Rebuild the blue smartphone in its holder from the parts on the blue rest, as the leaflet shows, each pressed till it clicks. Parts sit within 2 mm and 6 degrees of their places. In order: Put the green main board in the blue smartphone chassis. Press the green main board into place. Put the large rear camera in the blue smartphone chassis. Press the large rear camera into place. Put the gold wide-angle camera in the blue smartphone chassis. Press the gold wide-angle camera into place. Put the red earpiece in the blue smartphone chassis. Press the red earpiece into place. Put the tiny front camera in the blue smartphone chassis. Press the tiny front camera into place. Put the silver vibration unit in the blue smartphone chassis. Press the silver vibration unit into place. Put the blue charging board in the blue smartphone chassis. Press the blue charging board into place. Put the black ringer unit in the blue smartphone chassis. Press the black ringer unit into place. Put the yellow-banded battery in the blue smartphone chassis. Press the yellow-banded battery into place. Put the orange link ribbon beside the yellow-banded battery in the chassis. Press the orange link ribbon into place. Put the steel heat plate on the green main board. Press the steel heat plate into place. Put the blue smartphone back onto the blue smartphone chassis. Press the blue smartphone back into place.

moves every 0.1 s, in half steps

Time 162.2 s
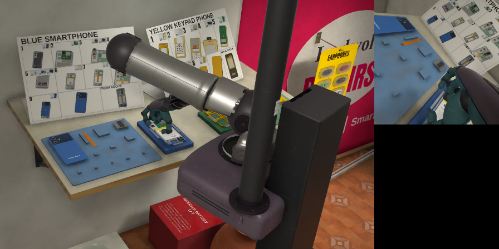C532 R494741635494600501419494558030t516515610i516578611m507543574r490541566l479539559e476641567

R410500494501450508500t499500500i500500499m499500500r500500499
R410500494501452508500t500503500i500498499m500500498r500500498l500500499e495518498
R410500494501452508500t500501498i500500498m500501500r499500500l500499500
R410498494501452508500t500501499i500499499
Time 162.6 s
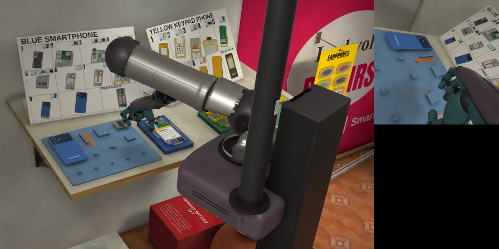C532 R479741634490599499406491533027t516518608i516576608m506544573r490540565l479539559e475643566

R412500495501450508500t500502499i500498499m500500499r500500499l500500499
R412500495502450510500t500499499i500500499m500500501r500500501l500500501
R412500495502450510500i500500499
R411498495502452510500e503526514
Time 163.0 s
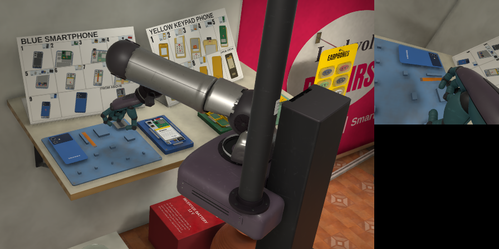C532 R463741634486599496401486505028t516517607i516576607m506544574r490540566l478539560e476646568

R411498495503452507500e502530512
R411498495503452507500e505534518
R412500495501450508500e510536526
R412502495501450508500e514538531
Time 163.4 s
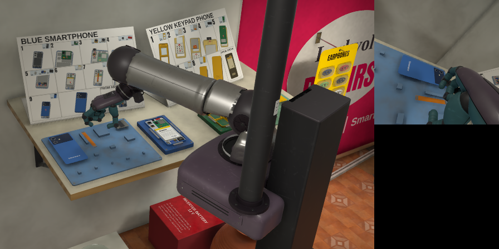C532 R448741633483598493404482477028t516517607i516576607m506544574r490540566l478539560e476651571

R412504495501450508500e518544536
R424520497501452508500
R439536497501454508500
R464542496501468508500
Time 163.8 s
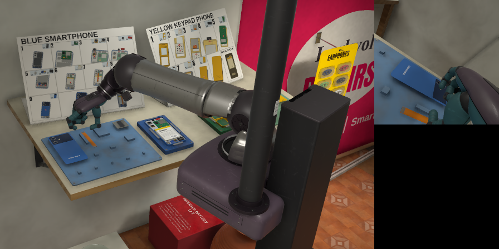C532 R435745633482598488415479452028t516517607i516576607m506544574r490540566l478539560e480660578

R484536497
R495520498
hold
hold
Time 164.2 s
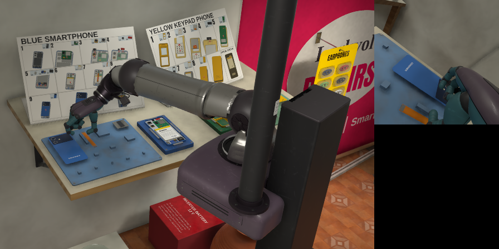C532 R434749633481597488418477448028t516517607i516576607m506544574r490540566l478539560e483665581

R502500499500500500500
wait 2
R504512500
R504522500498500501500
R504528500
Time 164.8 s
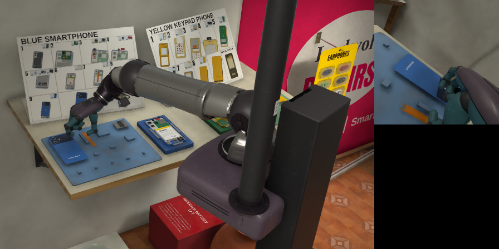C532 R434751633481597487418477448028t516517607i516576607m506544574r490540566l478539560e483666581

R504524500
R504518499
R505514496e502518499
R509510490
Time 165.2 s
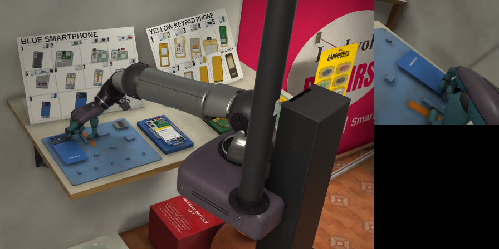C532 R434754633481597487418477448028t516517607i516576607m506544574r490540566l478539560e484669582

R513506482
R517506477
R518504474t502499500
R518504474t503499500
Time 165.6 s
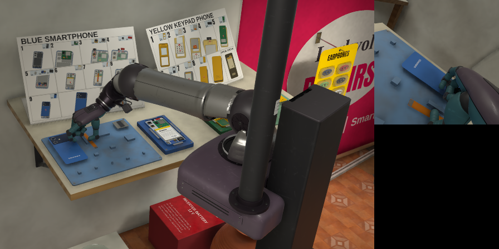C532 R436755630481597487418477448027t514518606i516576607m506544574r490540566l478539560e482668579

R516504475
R513500482
R511494489t503498501
R516492496502500495500
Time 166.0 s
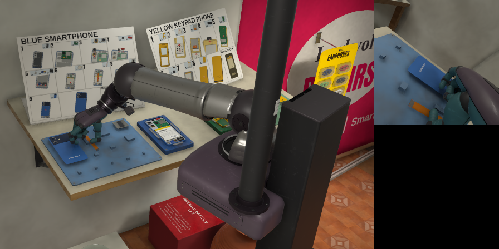C532 R438754627481597487418477448027t516518606i516576607m506544574r490540566l478539560e480666577

R522488502507500491500
R527486505510500486500t500499500
R532486505511500483500t499500499
R532488505511500483500e486490475
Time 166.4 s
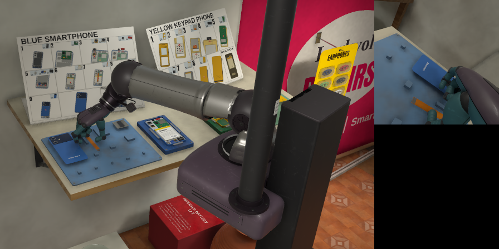C532 R442753628488599491417485447029t518517607i516576607m506544574r490540566l478539560e478663574

R530488506510500486500t499501500e488498479
R523492504507500489500t499500500e492500484
R513494501t499500500
hold
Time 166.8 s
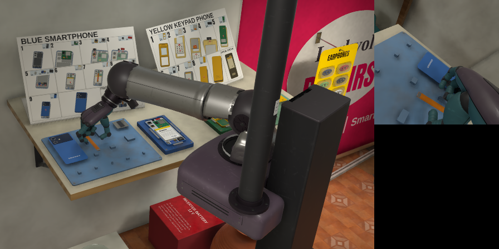C532 R446752629495600496416493447028t516517607i516576607m506544574r490540566l478539560e476662571

hold
hold
R501498502503498501500t501512500i501488500
R500498504
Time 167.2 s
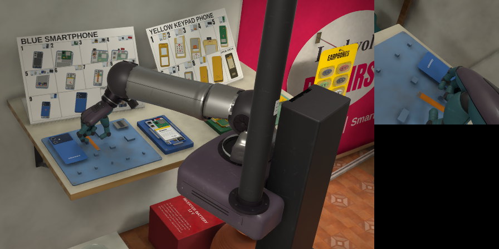C532 R446751629495600496416494446020t516522607i517570608m506544574r490540566l478539560e476662571

Ri501488500
Rt501505500i501495500
Ri501497500
Rt500499500i500499500l501500499
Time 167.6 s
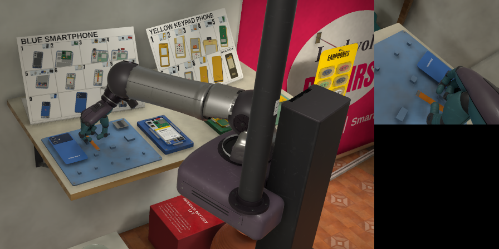C532 R446751629495600497416494446008t517530607i518562608m506544574r490540566l478539560e476662571

Rt500497499i501496499m500500499r500500499
Rt500500499i500499500m500499500r501500500
R504504499
R504514499500502500500t500504499i500498499m500500498r500501498l500501499
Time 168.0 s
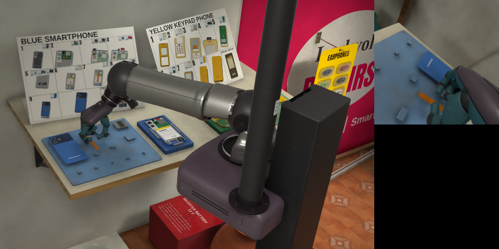C532 R446752629495600497416494446007t517530606i518561608m506543574r491540566l479539559e476662571

R504522500t500501500i499500500m500501500r499500500l500501500
R503524501t500502499i500498499m500500499r499500499
R503520501t500501501i499502501m500500501r500500501l500500501
R502516499
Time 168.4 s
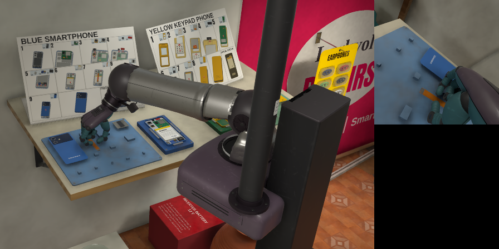C532 R446756629495600497416494447005t517532606i518560607m507543573r490540565l479540559e477664572

R502510499i500502501
hold
hold
Rt500504500i500496500
Rt500502499i500497499l500500499
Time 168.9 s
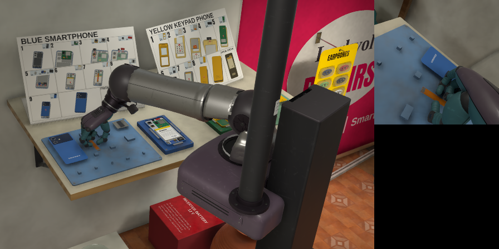C532 R446757629495600497416494447004t517533606i518561608m507544574r490540566l479539560e477665572

Rt500504499i500496498m500500497r500500497l500500497
Ri501497498l501500497
Rt500502499m500500497r500500497
Rm500500497r500500497l501501498
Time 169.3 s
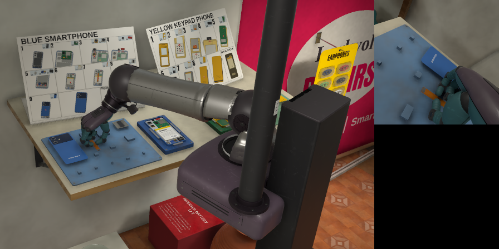C532 R446757629495600497416494447000t517536605i519558607m507544571r490540563l479539557e477665572

Rt500502499m500500497l500500498
Rm500500497r500500497l500500498
Rm500500497r500500497l500500498
Ri500497499m500500497l500501498
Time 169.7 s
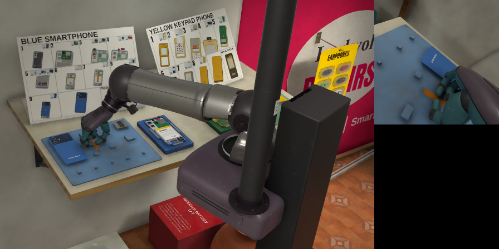C532 R446757629495600497416494447000t518536605i519558607m507544567r490540559l479540554e477665572

Rt500503499r500501498
Rm500501498l500501499
Rr500501499
Rr499501499
hold
R502494499
R502486499
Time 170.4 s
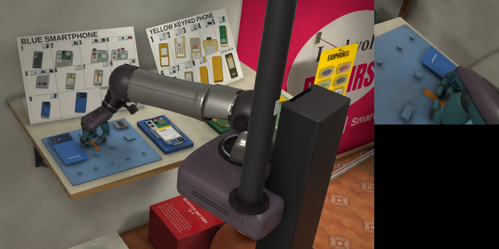C532 R446757629495600497416494447000t517536605i518558607m507545564r490542557l478541552e477665572

R502476499
R502466499
R503468501
hold
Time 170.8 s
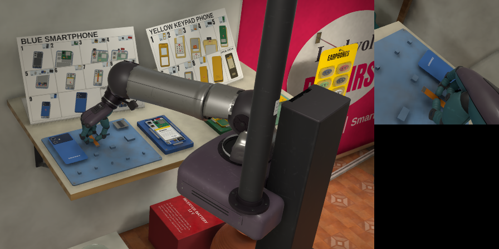C532 R446752629495600497416494447000t518537605i518558607m507545564r490542557l478541552e476662571

hold
R502496499
hold
hold
R509484501e498500494
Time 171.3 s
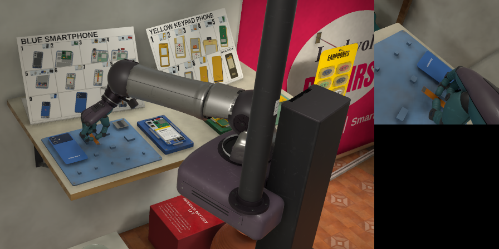C532 R446751629495600497416494447000t518537605i518558607m507545564r490542557l478541552e476661571

R519470504
R542462510498498501500
R566466516
R592478523497498499500
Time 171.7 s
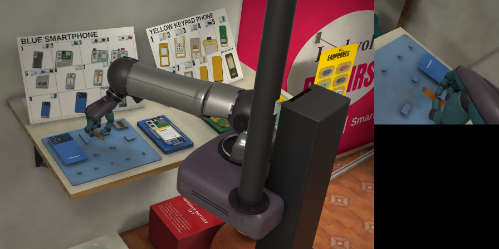C532 R451746631495600496416493446000t518537605i518558607m507545564r490542557l478541552e477659572

R606488526e516498530
R613496528499498498500
R615500527
R616500529497496499500
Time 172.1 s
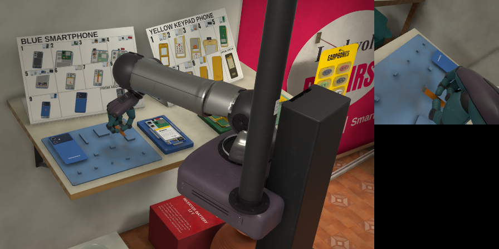C532 R469745635495600496417494445000t518537605i518558607m507545564r490542557l478541552e480658577

R618498528e534512551
R618498528e536514550
R617500526
R615500527497498499500e548496559
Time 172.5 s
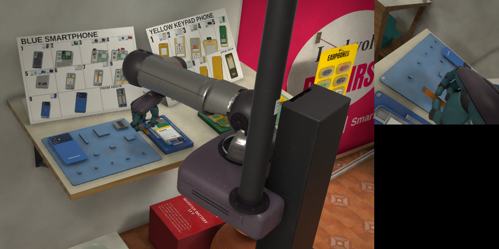C532 R488745639495600495417493444000t518537605i518558607m507545564r490542557l478541552e486660585

R613502528e556486564
R599506524
R580512519499498498500
R553520510e534502534
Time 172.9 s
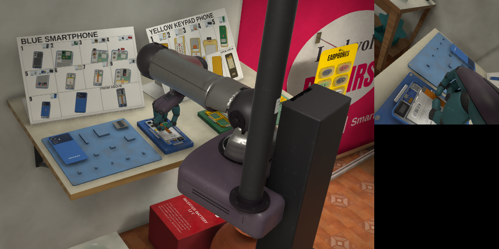C532 R505746643496600494418493444000t518537605i518558607m507545564r490542557l478541552e494658594

R530520506500498500500e524502523
R513514501e514500514
Re502502506
hold
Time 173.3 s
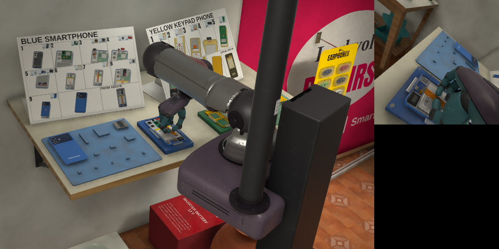C532 R509749644496600494418493443000t518537605i518558607m507545564r490542557l478541552e497659597

hold
hold
R497508499505500502500
R497516499511502507500
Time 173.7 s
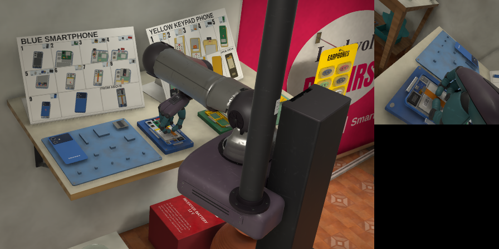C532 R508750644495600495418493443000t518537605i518558607m507545564r490542557l478541552e497659597

R497518499511502507500
R499514498
hold
R501504497502500499500
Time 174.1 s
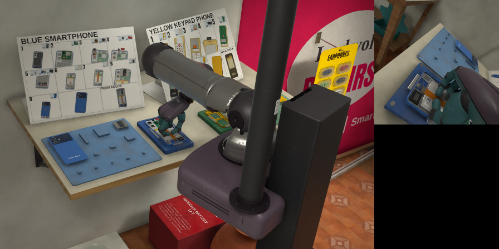C532 R508752644493600499418494443000t517537605i518558607m507545564r490542557l478541552e497659596

hold
hold
hold
Rt500501500i500498500
Rt499500500i500499500
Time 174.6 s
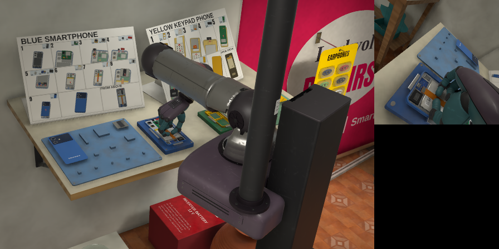C532 R508752644494600500418494443000t517537605i518558607m507545564r490542557l478541552e496659596

Rt500498500i500502500
Rt500495501i499505500
Rt500488500i499512500m500499502r500500502l500500502
Rt499486501i498512500m500499505r501498503
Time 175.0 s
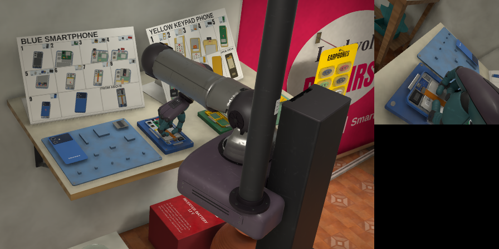C532 R508752644494600499418494443006t517532605i518563607m507544565r490542558l478541553e496659596

Rt500486501i499509500m500499507r500499506l501498503
R502500499t500490501i500503500m500500506l501498503
R502496499t500493501m500500505r500500504l500500503
R503486501t501495501l500500503
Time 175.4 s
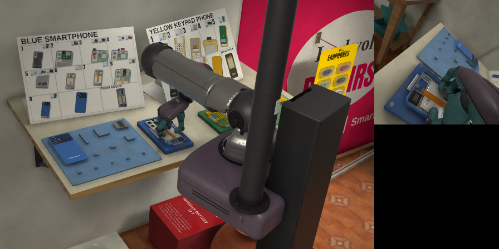C532 R508752644494600500418495443023t517520606i517571607m507544572r490540564l479540557e496659596

R489484500496504501500r500500502
R463488499492510501500t501502500e494498496
R452496497490510502500t500505500r500500501l500500501
R463500497494508500500t499506500
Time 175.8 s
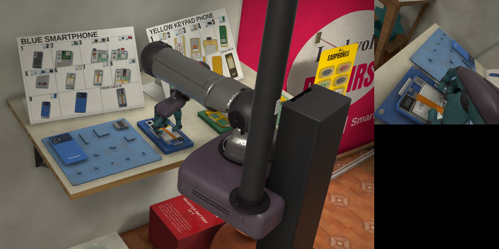C532 R503750644493600496416492446023t518519606i517571607m507543574r490540565l478540559e495658595

Rl501499501
R496498500
hold
hold
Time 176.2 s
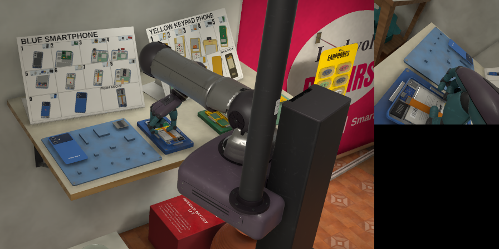C532 R501750644493600495415492448019t517523607i517571607m507543574r490540566l479539560e495658595

R501494497500514500500t500494500i499507500
R501490497499530498500t499487509i498516514
R501488497499542498500t499482516i498520518
R501488497499546498500t499483516i499514514e485474484
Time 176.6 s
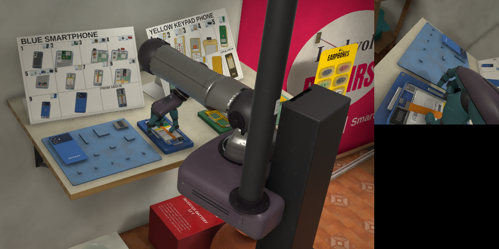C532 R501748644493600496408492463039t516513618i515590623m507543574r490540566l479539560e494655594

R502488499499546498500t498486510i500507505e485474482
R506496498499548496500t500485504e485480482
R506498500499548498500t501485500
R506496498499548498500t504487498
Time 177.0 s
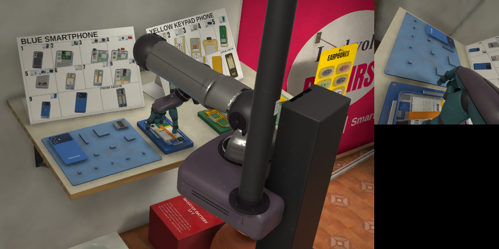C532 R501747644495600498401494489054t514500625i515594626m507543574r490540566l479539560e491650591

R504490499499548498500
R504486499499548498500t501499500
R504486499499548498500t499504501e481472473
R504488500501548497500e481478473
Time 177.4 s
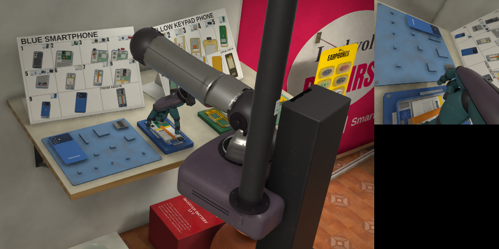C532 R501745644495600499401495517057t516497624i515594626m507543574r490540566l479539560e489645587

R504490500501546497500t499503500e480478471
R507490502501546497500e483478472
R510492503499546498500
R510494505499548498500
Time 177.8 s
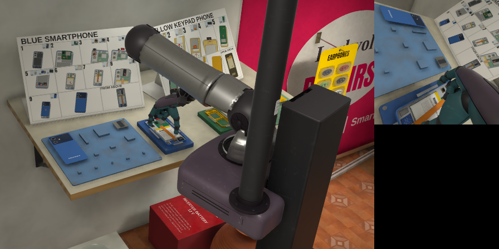C532 R502744645496600500409497542055t515499624i515594626m507543574r490540566l479539560e486641583

R510494505499548498500
R512496504500546496500
R510496505500546496500
R510498505501546497500
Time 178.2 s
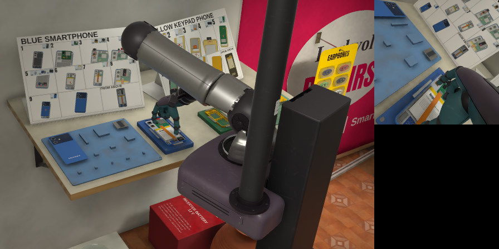C532 R504743646498600500424499565055t515499624i515594626m507543574r490540566l479539560e484638579

R510498505499548498500e485490471
R510496505499544498500
R512496504499532498500
R510496505
